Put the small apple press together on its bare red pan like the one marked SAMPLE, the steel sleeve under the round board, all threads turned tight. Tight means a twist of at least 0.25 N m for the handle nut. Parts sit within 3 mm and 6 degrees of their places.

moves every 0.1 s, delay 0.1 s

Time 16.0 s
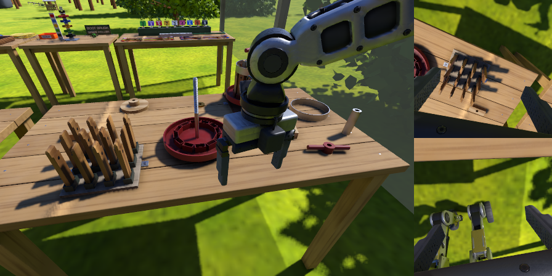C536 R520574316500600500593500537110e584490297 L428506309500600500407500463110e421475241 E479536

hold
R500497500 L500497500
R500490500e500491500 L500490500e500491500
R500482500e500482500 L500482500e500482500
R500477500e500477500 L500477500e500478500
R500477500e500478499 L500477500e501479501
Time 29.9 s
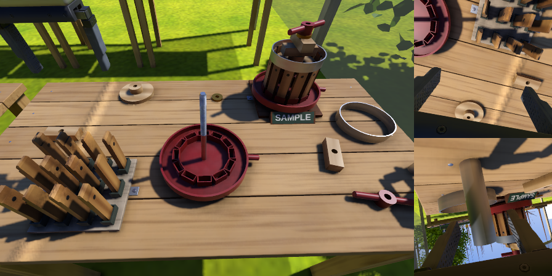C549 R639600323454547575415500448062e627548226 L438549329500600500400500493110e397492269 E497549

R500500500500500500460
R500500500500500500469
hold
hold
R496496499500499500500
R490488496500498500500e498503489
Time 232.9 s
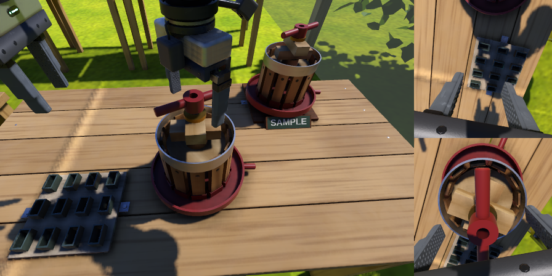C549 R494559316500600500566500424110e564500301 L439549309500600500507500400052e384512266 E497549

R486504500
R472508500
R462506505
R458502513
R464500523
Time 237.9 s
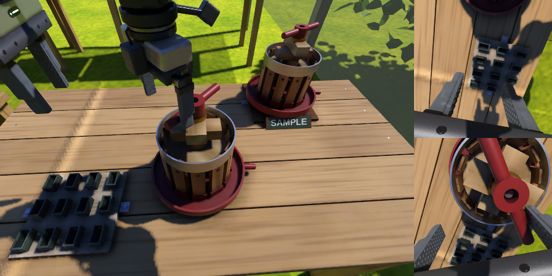C549 R481561317500600499566500425110e551502303 L439550309500600500507500400052e384512266 E497549

hold
hold
R486500510
R473500521
R476500532
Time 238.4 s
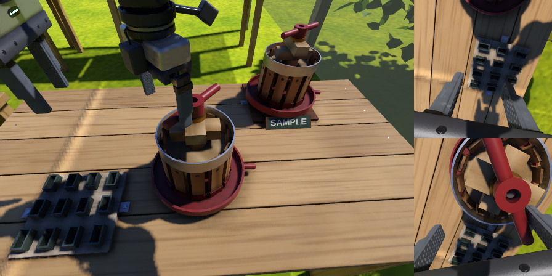C549 R475561322500600499566500425110e545504303 L439550309500600500507500400052e384512266 E497549

R489501538e476509499
R508500538
R522500532
R533500520
R539500506
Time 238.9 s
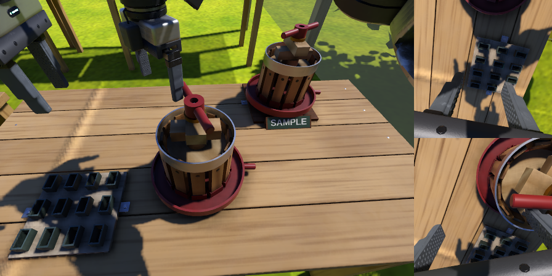C549 R479562338500600499566500424110e544507304 L439550309500600500507500400052e384512266 E497549

R536500488
R529500474e539488496
R515500464
R500499460
R484499463
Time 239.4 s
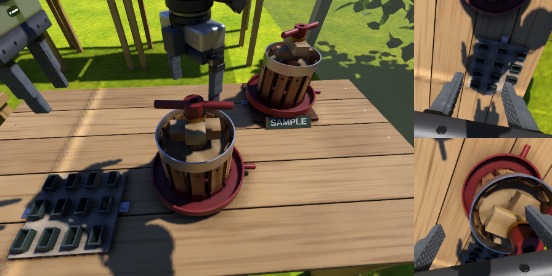C549 R493562327499600500566500425110e561502303 L439550309500600500507500400052e384512266 E497549

R472499471
R468500482
R471500492
R477500499
R483500504
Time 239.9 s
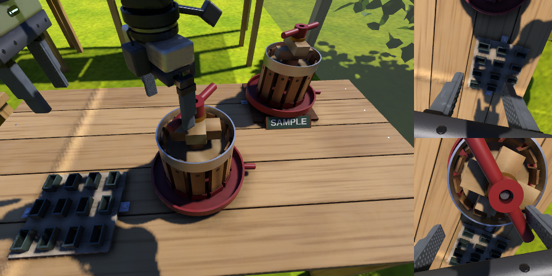C549 R479561316500600499566500425110e549502303 L439550309500600500507500400052e384512266 E497549

R488500506e487499498
R491500506
hold
hold
hold
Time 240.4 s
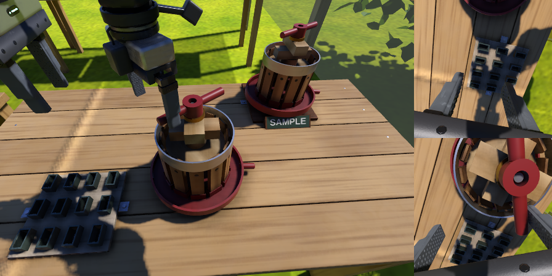C549 R475561318501600498566498425110e544502303 L439549309500600500507500400052e383512266 E497549

R500496499
R505490493
R507475493
R507462497
R518467500
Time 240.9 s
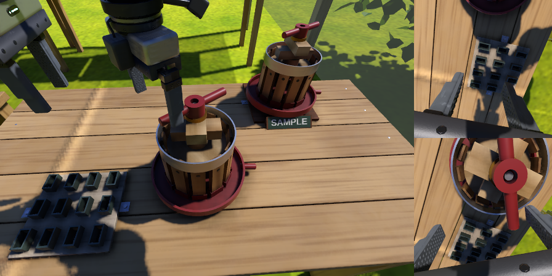C549 R478551315500600500566500425110e549497301 L439549309500600500507500400052e384512266 E497549

R533480501
R545492501e543494496
R550499500e547498494
R551503500e548502492
R551503500
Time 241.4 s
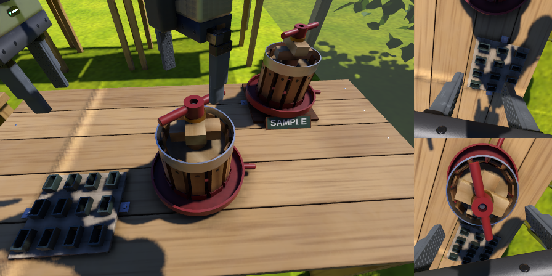C549 R501547316499600500566500425110e571495298 L439550309500600500507500400052e384512266 E497549

R551502500
R552502500
R552502501
R551502501
R551503500e538511477
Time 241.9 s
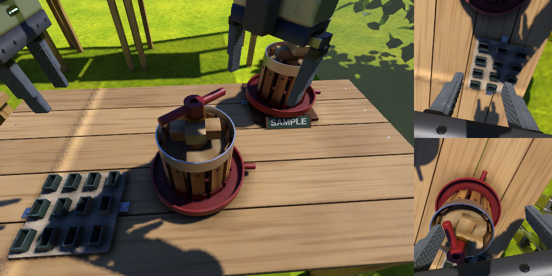C549 R526548316499600500566500425110e595501289 L439550309500600500507500400052e384512266 E497549

R549503500e535511475
R544502500e529511477
R536501500
R521500500
R507500500
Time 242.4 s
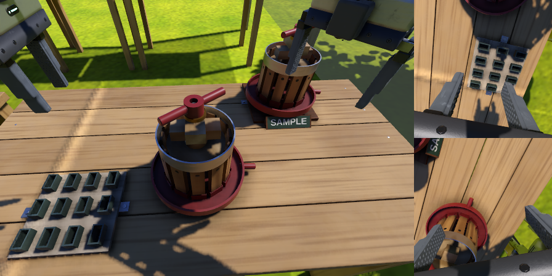C549 R549549316499600500566500425110e610506278 L439549309500600500507500400052e384512266 E497549

hold
hold
hold
hold
hold
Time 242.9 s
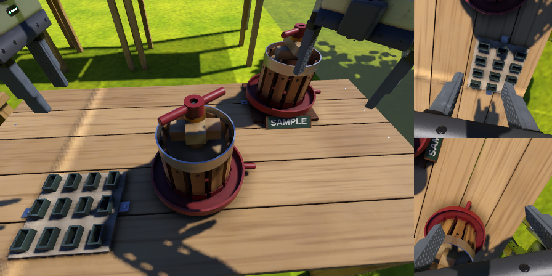C549 R550549316500600500566500425110e610506279 L439549309500600500507500400052e384512266 E497549

hold
hold
hold
hold
hold
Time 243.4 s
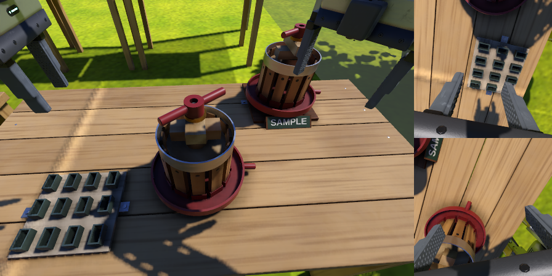C549 R550549316500600500566500425110e610506279 L439549309500600500507500400052e384512266 E497549

done
